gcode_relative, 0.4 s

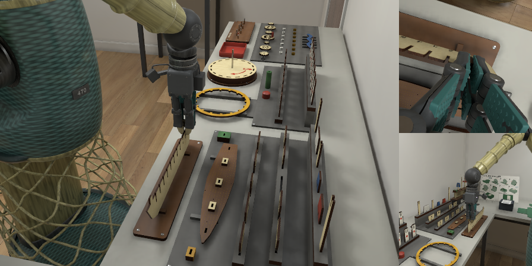R 519 35 99, -1 0 -100, -31 95 0, 4. Base. Camera 960 -615 591, -43 71 -56, 86 52 -1

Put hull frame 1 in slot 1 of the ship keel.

G91 G1 X0.9 Y-0.5 Z-23.9 A0.0 B0.0 C0.0 S0.1
